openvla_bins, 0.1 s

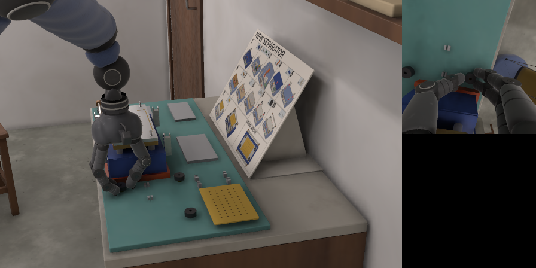R -182 111 1273, 2 91 41, -94 16 -31, 17, tips 0 -20 176, 15 19 178, -15 20 178. Base. Camera 650, -2 -91 -41

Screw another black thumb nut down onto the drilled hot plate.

128 128 128 128 128 128 20 128 126 128 128 126 128 128 126 128 128 128 128
